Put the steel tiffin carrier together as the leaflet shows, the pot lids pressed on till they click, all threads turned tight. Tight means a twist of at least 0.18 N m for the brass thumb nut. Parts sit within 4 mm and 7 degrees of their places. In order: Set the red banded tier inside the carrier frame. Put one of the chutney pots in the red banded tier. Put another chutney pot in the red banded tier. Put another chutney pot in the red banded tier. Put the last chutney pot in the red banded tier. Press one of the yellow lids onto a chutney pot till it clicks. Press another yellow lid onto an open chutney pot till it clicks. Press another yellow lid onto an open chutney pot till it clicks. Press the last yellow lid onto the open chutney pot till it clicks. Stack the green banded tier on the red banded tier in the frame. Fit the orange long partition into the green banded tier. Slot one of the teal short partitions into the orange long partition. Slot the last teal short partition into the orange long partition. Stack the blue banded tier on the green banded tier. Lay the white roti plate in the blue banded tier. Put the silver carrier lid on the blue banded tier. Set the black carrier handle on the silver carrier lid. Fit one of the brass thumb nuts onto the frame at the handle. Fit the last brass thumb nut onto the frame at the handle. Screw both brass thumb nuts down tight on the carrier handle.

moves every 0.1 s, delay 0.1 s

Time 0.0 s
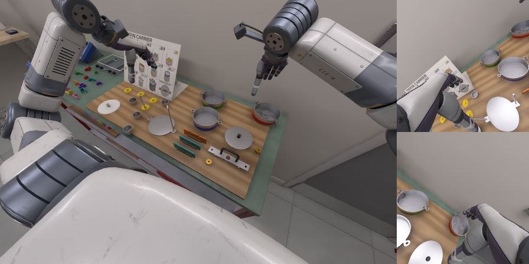C553 R550569358500600500550500587096t515488623i521606624m504606625r487607622l472604602e596541279 L443566372500600500450500413096t515512623i521394624m504394625r487393622l472396602e380568311 E530554

hold
B500503500
B500509500
B500519500
B500529500
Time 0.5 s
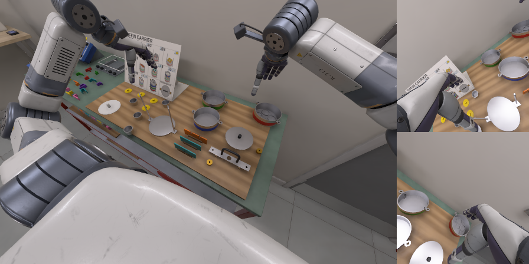C553 R550569358500600500550500587096t515488623i521606624m504606625r487607622l472604602e595541280 L443565372500600500450500413096t515512623i521394624m504394625r487393622l472396602e379568311 E530554

B501539499
B501547499
B500554499
B500560500
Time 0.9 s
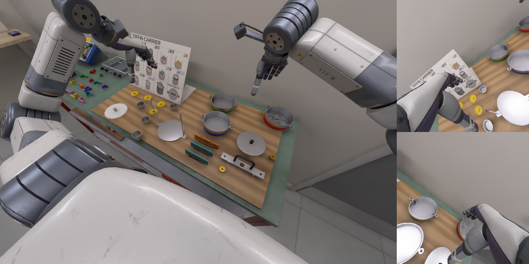C553 R550569358500600500550500587096t515488623i521606624m504606625r487607622l472604602e595541279 L443566372500600500450500413096t515512623i521394624m504394625r487393622l472396602e380568310 E530554

B501565500
B501570499
B500572499
B500572499
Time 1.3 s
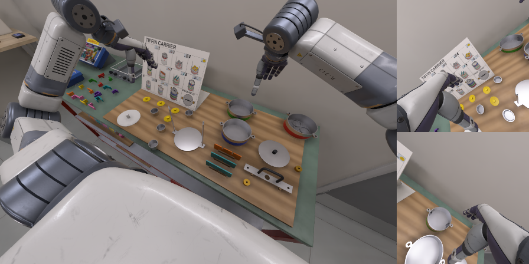C553 R550569358500600500550500587096t515488623i521606624m504606625r487607622l472604602e599541278 L443566372500600500450500413096t515512623i521394624m504394625r487393622l472396602e383568309 E530554

B501571500
B501570499
B500567499
B500562499
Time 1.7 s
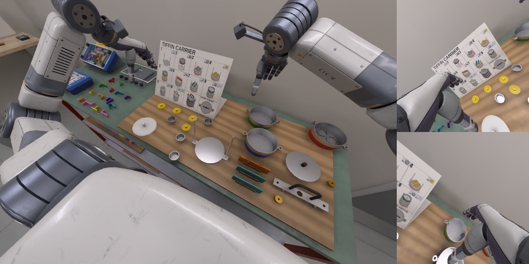C553 R550569358500600500550500587096t515488623i521606624m504606625r487607622l472604602e596541279 L443566372500600500450500413096t515512623i521394624m504394625r487393622l472396602e380568310 E530554

B500556500
B500549500
B500541500
B500533499
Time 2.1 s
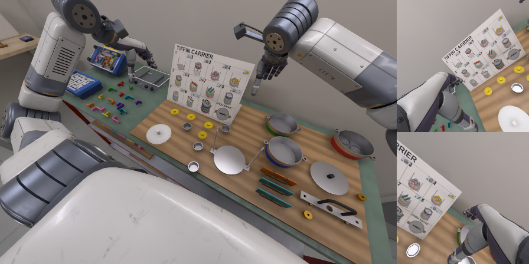C553 R551569358500600500550500587096t515488623i521606624m504606625r487607622l472604602e598541278 L444566372500600500450500413096t515512623i521394624m504394625r487393622l472396602e383568309 E530554

B500524499
B500513500
hold
hold
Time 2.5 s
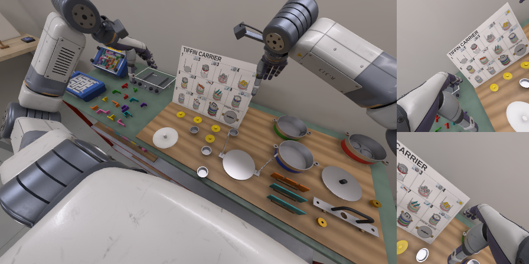C553 R551569358500600500550500587096t515488623i521606624m504606625r487607622l472604602e597541279 L444566372500600500450500413096t515512623i521394624m504394625r487393622l472396602e381568310 E530554

hold
hold
hold
E499500
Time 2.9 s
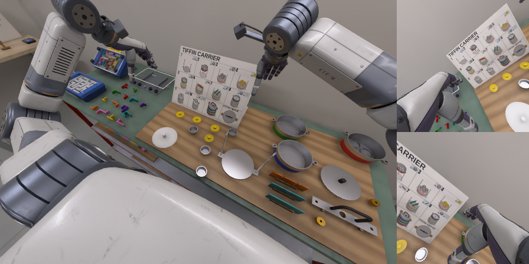C553 R550569358500600500550500587096t515488623i521606624m504606625r487607622l472604602e596541279 L443566372500600500450500413096t515512623i521394624m504394625r487393622l472396602e380568311 E530554

E486504
E458512
E426522
E403529
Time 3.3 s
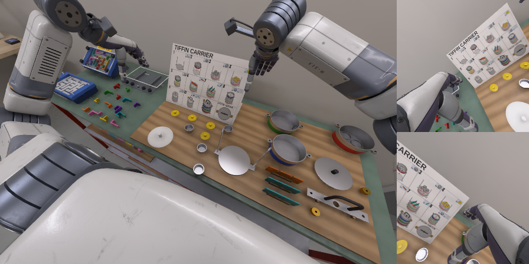C555 R534568365500600500538500593096t515488623i521606624m504606625r487607622l472604602e589541293 L426565364500600500462500407096t515512623i521394624m504394625r487393622l472396602e371567295 E523556

E400530
E418525
hold
hold
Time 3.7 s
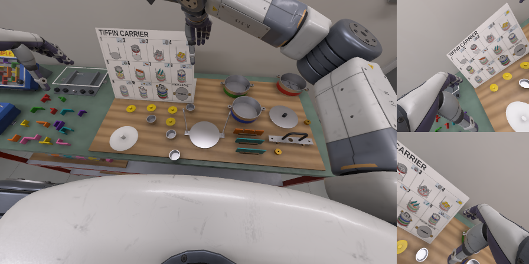C561 R484566372500600500502500600096t515488623i521606624m504606625r487607622l472604602e562539324 L384564333500600500498500400096t515512623i521394624m504394625r487393622l472396602e357566249 E502563

hold
hold
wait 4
R499500500499500501500
R498501498498500503500
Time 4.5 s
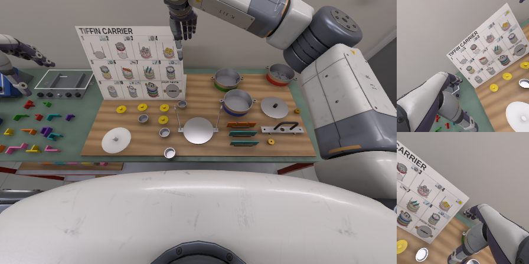C562 R480566372500600500499500600096t515488623i521606624m504606625r487607622l472604602e559539326 L381563329500600500501500400096t515512623i521394624m504394625r487393622l472396602e357566245 E500563

R496502496497501506500e506498499
R494503495496501509500e508497499
R492503493494502512500e508496499
R489504490491503515500e509499499
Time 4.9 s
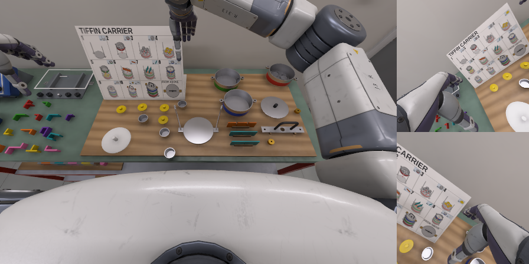C562 R479567370493600497500503600096t515488623i521606624m504606625r487607622l472604602e561538326 L381563329500600500501500400096t515512623i521394624m504394625r487393622l472396602e357566245 E500563

R488503487489504518500e513499498
R487500485487505521500e514498498
R486498482484506523500e517498497
R485494480481508526500e520498496
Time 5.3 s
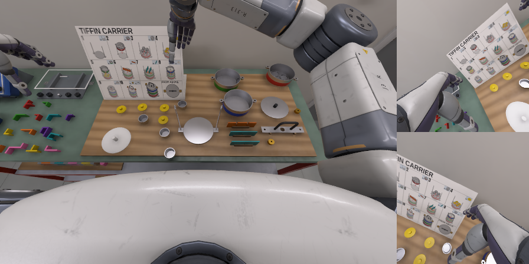C562 R473568365471594484502517598096t515488623i521606624m504606625r487607622l472604602e565538325 L381563329500600500501500400096t515512623i521394624m504394625r487393622l472396602e357566245 E500563

R484489479478510528500e519498496
R485484479475513529500e521499495
R487478479471515531500e522497494
R489472481467517532500e526498492
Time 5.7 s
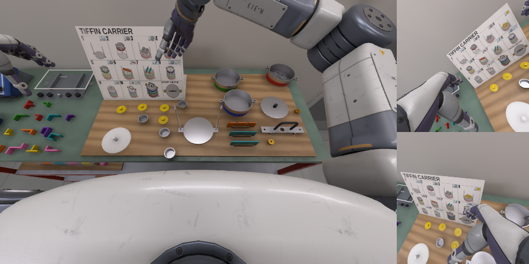C562 R465562355433565465504550587096t515488623i521606624m504606625r487607622l472604602e575537323 L381564329500600500501500400096t515512623i521394624m504394625r487393622l472396602e357566245 E500563

R493465485463519533500e526497491
R497460490459521534500e526496490
R503455497456523534500e527497489
R509453505452524534500e527498488
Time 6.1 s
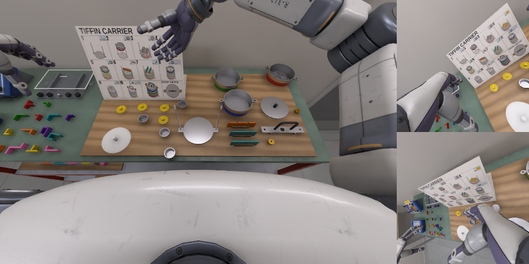C562 R461546350406510468492585552096t515488623i521606624m504606625r487607622l472604602e585535320 L381563329500600500501500400096t515512623i521394624m504394625r487393622l472396602e357566245 E500563

R516452513449524534500e527499487
R524455521446525534500e528499485
R532460529445525534500e528500484
R540468536443525535500e528502483
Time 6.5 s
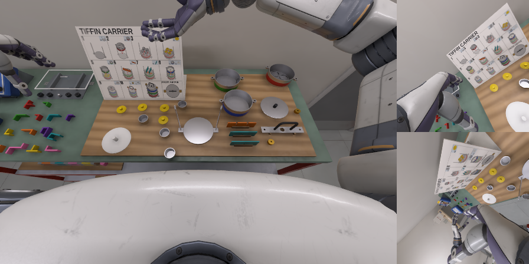C562 R467528356407463505463593502096t515488623i521606624m504606625r487607622l472604602e593535316 L381564329500600500501500400096t515512623i521394624m504394625r487393622l472396602e357566245 E500563

R548477541442525536500e527501482
R554488542441525536500
R559499542442525536500
R562510538442526537500
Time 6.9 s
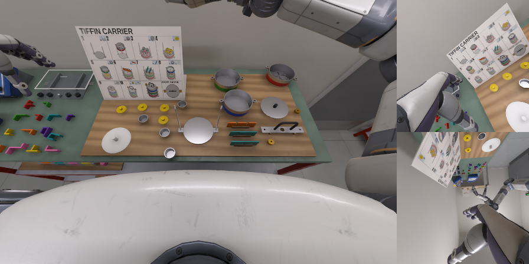C562 R485518373441455567421550464096t515488623i521606624m504606625r487607622l472604602e603535309 L381564329500600500501500400096t515512623i521394624m504394625r487393622l472396602e357566245 E500563

R564519535445527537500
R565524532448528537500
R563529527452529535500
R560534519455530533500
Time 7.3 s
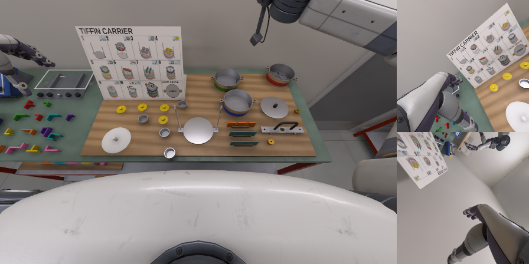C562 R515527390488509599404475491096t515488623i521606624m504606625r487607622l472604602e613535300 L381564329500600500501500400096t515512623i521394624m504394625r487393622l472396602e357566245 E500563

R556539510457530531500
R552541500459529529500e511499487
R548541493462529527500e510495487
R542538487465528523500
